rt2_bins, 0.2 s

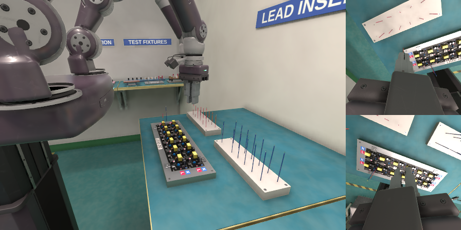R 425 38 167, -1 1 -100, 54 -84 -1, 12. L 455 190 159, 1 1 -100, -52 -85 -1, 0. Base. Camera 228 -516 326, 20 92 -35, 97 -22 -2

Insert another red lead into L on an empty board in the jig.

0 152 102 121 128 128 128 222 101 105 130 128 128 128 254 128 128 128
